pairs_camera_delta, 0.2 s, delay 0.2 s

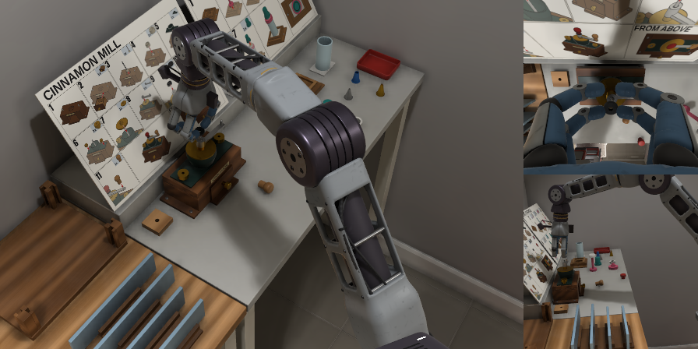R -151 -102 1452, -11 59 80, 52 -65 55, 12, tips 19 -15 131, 18 14 130, -18 15 131, -18 -16 131. Camera 1194, 1 -66 -75

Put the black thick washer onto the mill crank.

position x=-3 y=+6 z=+10 rotation rx=+0.0 ry=+0.7 rz=+1.4 grip=+1 thumb thumb_x=+0 thumb_y=+0 thumb_z=+0 index index_x=+0 index_y=+0 index_z=+0 middle middle_x=+0 middle_y=-8 middle_z=-4 ring ring_x=+0 ring_y=+9 ring_z=-5
